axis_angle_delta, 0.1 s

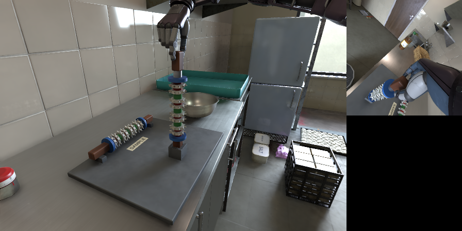R 476 -69 319, 0 -1 -100, 7 100 -1, 24, tips 13 14 104, 13 64 105, 5 36 62, -8 33 55, -18 32 49. Base. Camera 284 401 372, 37 -84 -40, -92 -40 -1

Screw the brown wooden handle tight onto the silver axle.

position: 0.1 0.2 -0.1; rotation: 0.03 -0.01 1.00 17.5; thumb: 0.0 -0.1 0.0; index: 0.0 0.0 0.0; middle: 0.0 0.0 0.0; ring: 0.0 0.0 0.0; little: 0.0 0.0 0.0
base: 0.0 0.0 0.0
